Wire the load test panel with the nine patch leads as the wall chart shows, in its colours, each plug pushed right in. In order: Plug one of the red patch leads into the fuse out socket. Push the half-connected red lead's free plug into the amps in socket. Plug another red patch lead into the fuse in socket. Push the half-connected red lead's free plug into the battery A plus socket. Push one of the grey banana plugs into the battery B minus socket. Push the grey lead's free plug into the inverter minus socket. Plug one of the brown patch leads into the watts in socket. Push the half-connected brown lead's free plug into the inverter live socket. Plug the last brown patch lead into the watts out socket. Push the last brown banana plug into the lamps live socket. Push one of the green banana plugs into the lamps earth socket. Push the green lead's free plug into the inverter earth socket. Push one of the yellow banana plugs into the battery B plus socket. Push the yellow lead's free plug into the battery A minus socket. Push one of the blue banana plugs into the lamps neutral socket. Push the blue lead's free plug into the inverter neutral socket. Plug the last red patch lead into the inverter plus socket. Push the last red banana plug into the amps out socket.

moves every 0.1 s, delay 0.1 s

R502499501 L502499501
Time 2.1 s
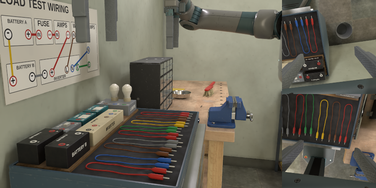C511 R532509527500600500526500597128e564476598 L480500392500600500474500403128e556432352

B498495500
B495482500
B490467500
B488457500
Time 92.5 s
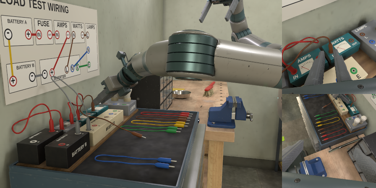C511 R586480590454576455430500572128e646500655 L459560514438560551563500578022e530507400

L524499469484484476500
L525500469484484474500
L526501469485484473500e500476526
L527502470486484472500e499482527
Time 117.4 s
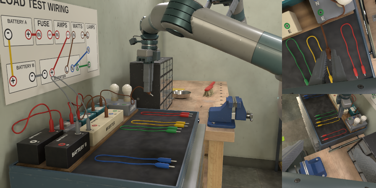C511 R587480590454576455430500572128e645500655 L506553538492600503547501588012e532484454

L452478515518512528500
L449485516519512527500
L447489517520512527500
L447494517521511526500e490520470
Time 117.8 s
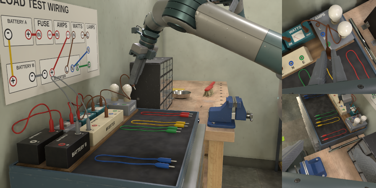C511 R586480590454576455430500572128e645500655 L489546543463589526558501581012e532481444

L448497517522511525500e488527472
L452503516521510523500
L457509515519510520500
L465518511516508516500
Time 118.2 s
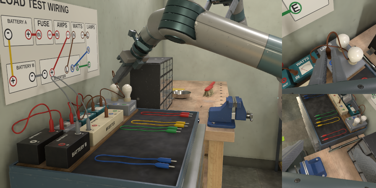C511 R586480590454576455430500572128e646500655 L471545549445567550568501573012e529488434

L472524508512506512500
L481527506508503507500
L488527504505501504500e493532502
L494523502
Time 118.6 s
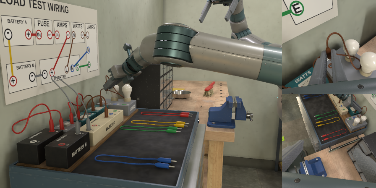C511 R586480590454576455430500572128e646500655 L462554553441552562573500568012e524504430

L498518500501500501500
L500512499
L500508499
L500504499
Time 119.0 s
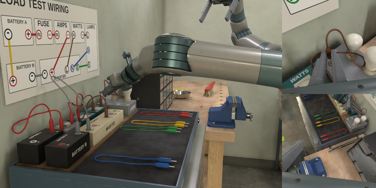C511 R586480590454576455430500572128e646500655 L460560554441550563573500568012e523510430

hold
hold
hold
L501501499
L501503499
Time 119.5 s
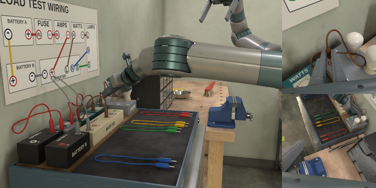C511 R586480590454576455430500572128e646500655 L460561554441550563573500569012e523511430

L502506499
L502508499
L502511499
L501513499
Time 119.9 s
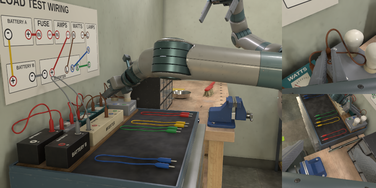C511 R586480590454576455430500572128e646500655 L461563554441550563573500569012e523512430

L501514498
L501515499
L501515499
L501513499
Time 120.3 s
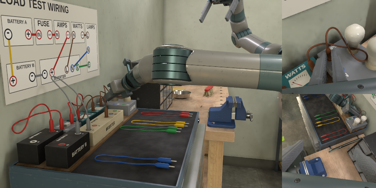C511 R587480590454576455430500572128e646500655 L460566554440549563573501569012e522517430

L501513500e500502504
L501509500
L501503500
L501498500
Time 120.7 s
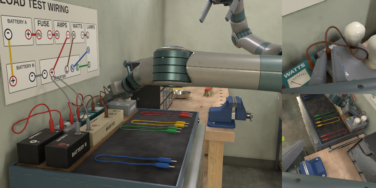C511 R587480590454576455430500572128e646500655 L460567554440549563573500569012e522518430

L501497499
hold
hold
hold
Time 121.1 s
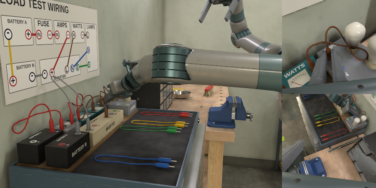C511 R586480590454576455430500572128e645500655 L460567554441550563573500569012e522516430

L501497499500500500514
L501497499500500500510
hold
L501500499
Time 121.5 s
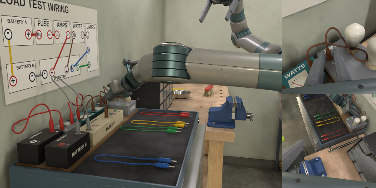C511 R586480590454576455430500572128e646500655 L460567554441551563573500569022e522515431

L502498498
L504495496
L507490491
L512484487499500499500
L518478481496498496500
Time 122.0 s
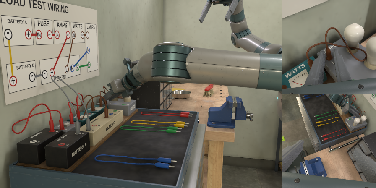C511 R586480590454576455430500572128e646500655 L461566553441551563573500569022e523515429

L524472476492496493500e509454491
L530470471488494488500
L535470468484492484500
L539476466481491480500
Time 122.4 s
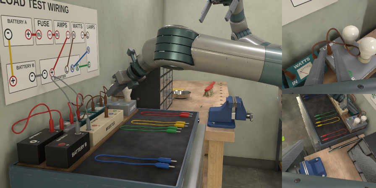C511 R586480590454576455430500572128e646500655 L468557546442559557570500571022e525502425

L544483464479490477500
L547492462479489474500e513463516
L551498461479489472500e510473516
L553504460480489472500e507481515
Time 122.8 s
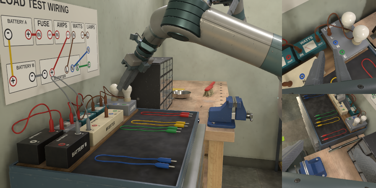C511 R586480590454576455430500572128e646500655 L482551534454582535562501579022e530485428

L555507459481489471500
L556509459482489471500
L556509459482489470500
L555512460483489470500
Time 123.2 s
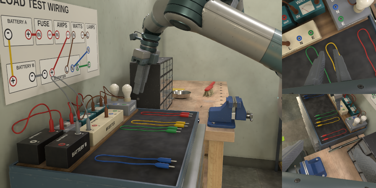C511 R586480590454576455430500572128e646500655 L500553521481598511551500586022e532480431

L552516463484488469500
L549522466486489470500
L544527470488489471500
L539530474490491474500
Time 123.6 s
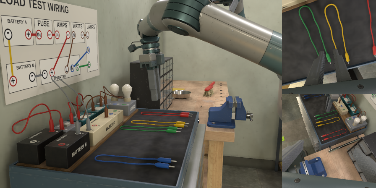C511 R586480590454576455430500572128e646500655 L517558509515599493539501592022e530484432

L532530479492492478500e489531501
L523526485494494484500e492525501
L516519490496496490500e495517501
L510512493498498494500
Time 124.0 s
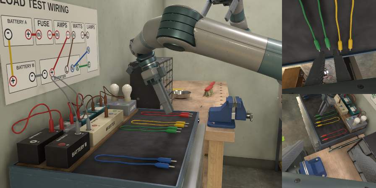C511 R586480590454576455430500572128e646500655 L529569501542590486530501595022e527494431

hold
hold
L501500499
hold
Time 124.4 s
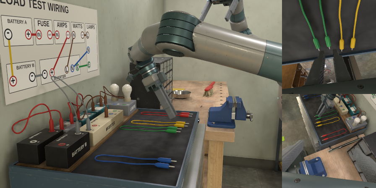C511 R586480590454576455430500572128e646500655 L531572500547587485528501596022e526497430

hold
L501504499500499500500
L501509499
L501517498500498499500
L500522498500497499500
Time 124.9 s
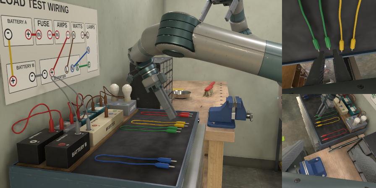C511 R586480590454576455430500572128e646500655 L531573500547587486528501596022e526497430

L500522498
L500519499500498500500
L501514499
L501509499
